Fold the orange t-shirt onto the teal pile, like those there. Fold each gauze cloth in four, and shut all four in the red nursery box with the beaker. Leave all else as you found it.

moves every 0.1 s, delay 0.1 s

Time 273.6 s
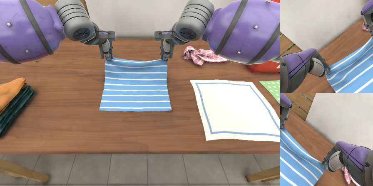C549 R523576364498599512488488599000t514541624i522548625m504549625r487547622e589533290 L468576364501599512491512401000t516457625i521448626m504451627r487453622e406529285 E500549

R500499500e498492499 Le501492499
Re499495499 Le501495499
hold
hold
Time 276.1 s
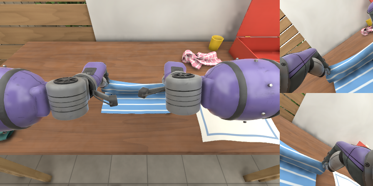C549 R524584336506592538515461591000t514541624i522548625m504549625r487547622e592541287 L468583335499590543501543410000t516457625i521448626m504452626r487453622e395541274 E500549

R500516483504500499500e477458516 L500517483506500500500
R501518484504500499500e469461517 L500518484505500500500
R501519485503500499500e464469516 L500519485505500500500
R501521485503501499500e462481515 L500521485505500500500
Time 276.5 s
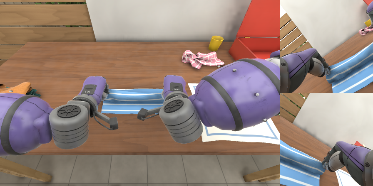C549 R524591328507589546514454588000t514541624i522548625m504549625r487547622e584525293 L468591327499586551501551414000t516457625i521448626m504452626r487453622e394547271 E500549

R501520486503501499500e462490513 L500521485505500500500
R500518489502500499500e468496510 L500518489504500500500
R500513493501500499500e478501506 L500514492503500500500
R500506496e489500503
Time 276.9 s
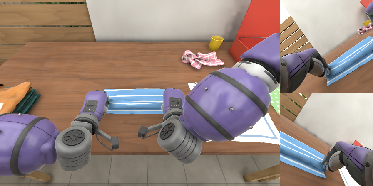C549 R524599323508587549514451586000t514541624i522548625m504549625r487547622e569520298 L468599322499583556501556417000t516457625i521448626m504452626r487453622e395554269 E500549

hold
hold
L500500500
Lt500487495
Rt501507497i499499499m500502500r500505500 Lt500494497i499502498m500500498r500495500
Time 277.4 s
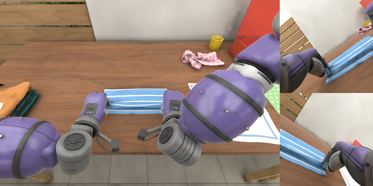C549 R524600322508587549514450586000t514541624i522548625m504549625r487547622e566520299 L468600322499582557501557418000t516457625i521448626m504452626r487453622e395555269 E500549

Rt501494500i500511502m500511501r499515501 Lt499507499i500491500m500489499r500489500
Rt500486501i500518502m500516501r500517500 Lt499516500i500486499m500483499r499481500
Rt500484501i500516501m500515500r501512500 Lt498519501i500486500m500483500r500486500
Ri499511499m500510500r501508499 Lt499513501i500491500m500489500r501490500
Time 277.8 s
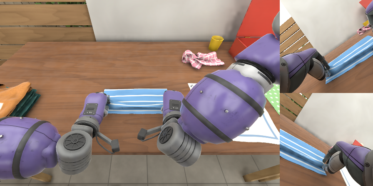C549 R524600322508587549514450586005t515537624i522557626m504558625r487559622e566520299 L468600322499582557501557418004t516462624i521441626m504443625r487443622e395555269 E500549

Rt500495500i499504499 Lm500496500r501495500
Lt500501500
hold
Rr500501500
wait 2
R500499499498500501500 L500500499498500500500
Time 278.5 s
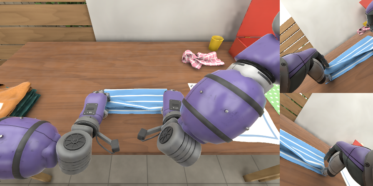C549 R524600322508587549514450586027t515526625i521568626m504568625r488568621e566520299 L468600322499582557501557418027t515474625i521432626m504433625r488432622e395555269 E500549

R500499497496499501500 L500499497495500500500
R500499494493498501500 L500498494491500500500
R500498492490498501500 L500498492489500500500
R500498491489498502500 L500499492488500500500
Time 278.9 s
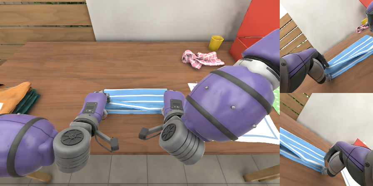C549 R524600321507590543513457589027t515526625i521568626m504568625r488568621e568518298 L468600320499587550501550413027t515474625i521432626m504433625r488432622e395554269 E500549

R500499491489498502500 L500499491489500500500
R500500491490498501500 L500499490489500500500e498490503
R500500490490498501500e516496493 L500499490490500500500
R500500489491498501500e518501493 L500500490491500500500
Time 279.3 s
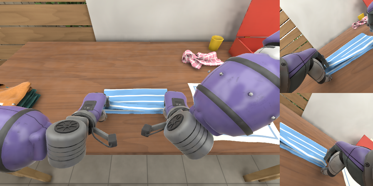C549 R524600316504596529511471595027t515526625i521568626m504568625r488568621e573513296 L468599315500594535501535406027t515474625i521432626m504433625r488432622e394550269 E500549

R501500490491498501500e517500493 L500500490491500500500
R500499492492498501500e515498494 L500499492492500500500
R501500495492498501500e516499493 L500500494492500500500
R502499497493497501500e516501491 L500499497493501501500
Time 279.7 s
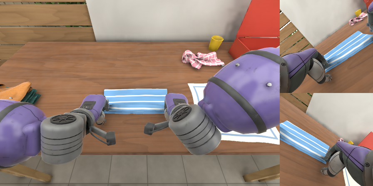C549 R524600312502599517509483598027t515526625i521568626m504568625r488568621e580513293 L468600311500597524501524403027t515474625i521432626m504433625r488432622e393548270 E500549

R502495499493497501500e516498490 L499495499494501501500
R502490500494497501500e518496489 L499490499494502500500
R501485501494496500500e521499487 L499485500495503500500
R501483500494496500500e522500486 L499483500495504500500
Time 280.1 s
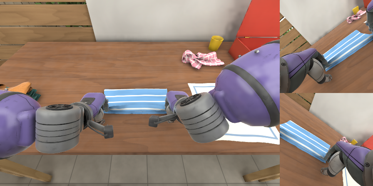C549 R525598311500600508505492600027t515526625i521568626m504568625r488568621e587512289 L468598310500599516499516401027t515474625i521432626m504433625r488432622e393544270 E500549

R501481500495496500500e519498487 L499481501495504500500
R501482501497497500500 L499482502497504500500
R501488500497498500500 L499488501498503500500
L499494500
